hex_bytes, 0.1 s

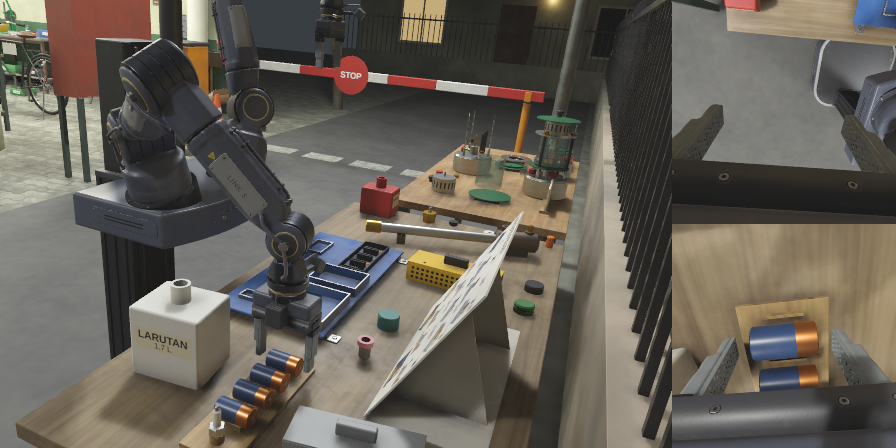R -50 552 818, 0 100 -1, 90 0 -44, 86. L -14 120 1697, 0 100 0, -42 0 -91, 110. Base. Camera 592, 3 35 94, 100 -7 0

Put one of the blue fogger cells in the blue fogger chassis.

8008008008008008004CD800800800800800800000800800800
